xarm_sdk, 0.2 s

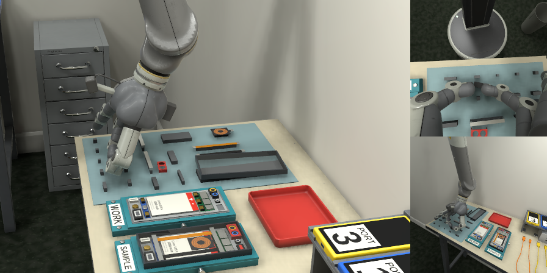R 424 -153 22, -38 17 -91, 30 95 6, 10, tips 0 -19 158, 30 119 162, 0 15 160, -30 120 161. Base. Camera 130 -1182 590, 38 81 -44, 91 -42 1
arm.set_servo_cartesian([423.6, -153.0, 22.5, 176.5, -24.2, 164.2])
arm.set_gripper_position(58)
arm.move_thumb(0.0, -18.8, 158.3)
arm.move_index(30.3, 118.5, 161.9)
arm.move_middle(0.0, 14.9, 160.0)
arm.move_ring(-30.3, 119.6, 160.9)
base.move(0.0, 0.0, 0.0)

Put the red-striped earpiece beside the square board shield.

arm.set_servo_cartesian([424.1, -154.9, 43.4, 176.6, -24.3, 164.1])
arm.set_gripper_position(0)
arm.move_thumb(0.0, -16.7, 157.5)
arm.move_index(30.3, 116.1, 163.7)
arm.move_middle(0.0, 12.7, 159.9)
arm.move_ring(-30.3, 115.9, 163.9)
